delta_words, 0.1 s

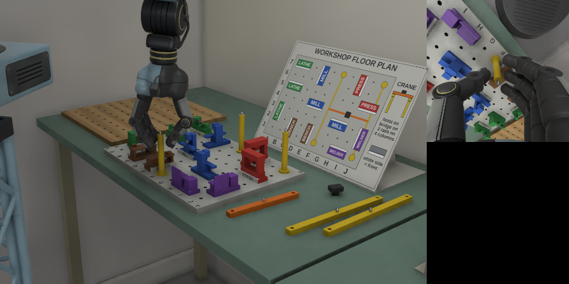R -122 447 1233, -7 100 1, -99 -7 15, 22, tips 0 -25 176, 30 16 177, 0 21 178, -30 17 177. Camera 539, 0 35 94, 100 0 0

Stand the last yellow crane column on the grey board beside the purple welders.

R up 7 open 3t500499500i500506501m500502500r500505501
